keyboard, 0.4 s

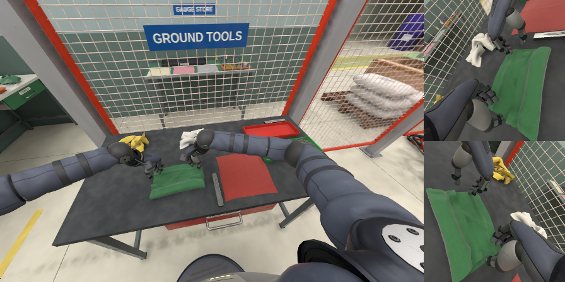R -79 570 400, 14 98 -14, -72 19 66, 28, tips 15 25 125, 21 68 126, 4 68 126, -12 69 122, -28 71 109. L -261 569 352, -8 98 -18, -42 -20 -89, 27, tips 15 -26 124, 21 -68 126, 4 -68 125, -13 -68 122, -28 -70 110. Base. Head -15 45. Camera 1480, 0 71 71, 100 0 0

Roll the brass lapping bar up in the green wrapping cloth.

R> a2 f2 w13 i1 q14 j3 L> a4 f2 w15 i3 e15 l3
